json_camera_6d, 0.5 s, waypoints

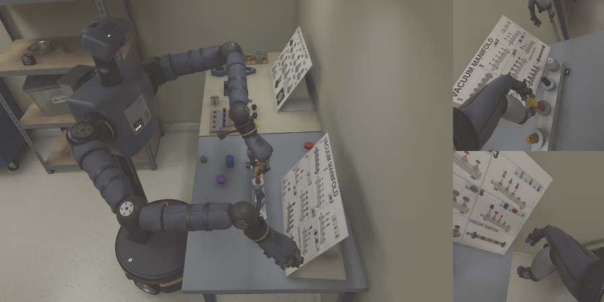R 161 315 969, 8 72 69, 94 17 -28, 58, tips 15 11 124, 24 83 125, 6 84 125, -10 40 66, -21 39 60. L 116 67 1217, 7 72 69, -65 -49 57, 15, tips 16 -31 124, 25 -61 125, 7 -61 125, -10 -42 56, -22 -42 51. Base. Camera 1062, -7 -72 -69
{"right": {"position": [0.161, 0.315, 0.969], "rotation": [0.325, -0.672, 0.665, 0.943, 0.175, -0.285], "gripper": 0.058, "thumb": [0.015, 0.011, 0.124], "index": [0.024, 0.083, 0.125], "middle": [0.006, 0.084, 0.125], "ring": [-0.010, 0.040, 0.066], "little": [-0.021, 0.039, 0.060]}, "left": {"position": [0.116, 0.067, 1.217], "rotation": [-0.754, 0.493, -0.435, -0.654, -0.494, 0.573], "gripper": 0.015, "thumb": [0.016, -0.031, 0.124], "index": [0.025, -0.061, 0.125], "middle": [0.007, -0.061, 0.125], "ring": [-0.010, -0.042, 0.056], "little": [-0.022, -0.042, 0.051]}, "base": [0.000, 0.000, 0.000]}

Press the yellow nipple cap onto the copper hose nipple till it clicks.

{"right": {"position": [0.161, 0.315, 0.969], "rotation": [0.325, -0.672, 0.665, 0.943, 0.175, -0.284], "gripper": 0.058, "thumb": [0.015, 0.011, 0.124], "index": [0.024, 0.084, 0.125], "middle": [0.006, 0.084, 0.125], "ring": [-0.010, 0.040, 0.065], "little": [-0.021, 0.039, 0.060]}, "left": {"position": [0.117, 0.077, 1.228], "rotation": [-0.754, 0.493, -0.435, -0.654, -0.493, 0.574], "gripper": 0.000, "thumb": [0.018, -0.057, 0.114], "index": [0.022, -0.047, 0.120], "middle": [0.005, -0.049, 0.120], "ring": [-0.011, -0.042, 0.057], "little": [-0.022, -0.042, 0.051]}, "base": [0.000, 0.000, 0.000]}
